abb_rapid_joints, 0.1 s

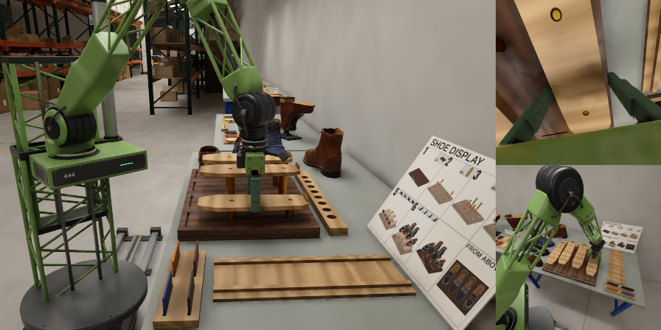R joints -16 40 111 0 28 -34, 778 209 89, 1 0 -100, 77 -64 0, 100. Torso joints 595. Base. Camera 1433 -447 467, -69 67 -29, 69 72 1
MoveAbsJ [-16.2,40.4,110.7,0.3,28.5,-34.1], vmax, fine, tool0;
g_MoveTo 100.4;
Set_torso [594.5];
Set_base [0.0,0.0,0.0];

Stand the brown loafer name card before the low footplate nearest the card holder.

MoveAbsJ [-15.9,38.4,110.2,0.3,30.9,-34.4], vmax, fine, tool0;
